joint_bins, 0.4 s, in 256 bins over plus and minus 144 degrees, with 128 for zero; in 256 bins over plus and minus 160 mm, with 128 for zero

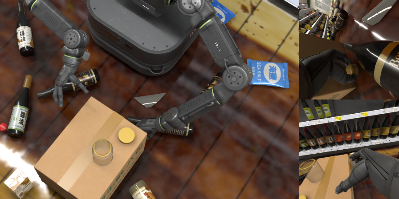R joints 87 24 -89 106 -147 65 -46, 576 65 354, 29 69 -67, 92 -39 0, 81, tips 13 -10 103, 18 89 104, 4 90 105, -10 90 102, -23 87 86. L joints 55 70 -101 97 126 -12 -108, 442 294 34, 43 6 -90, -14 99 0, 28, tips 12 -19 104, 20 -60 105, 5 -60 105, -8 -34 48, -18 -35 43. Torso joints 20. Camera 1014 554 1846, -36 -17 -92, -57 82 8

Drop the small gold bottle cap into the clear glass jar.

128 128 128 128 128 128 128 255 128 128 128 128 128 128 128 128 128 128 128 128 128 128 128 151 137 115 142 101 123 161 42 128 128 128 128 128 128 128 128 128 127 127 127 128 128 128 128
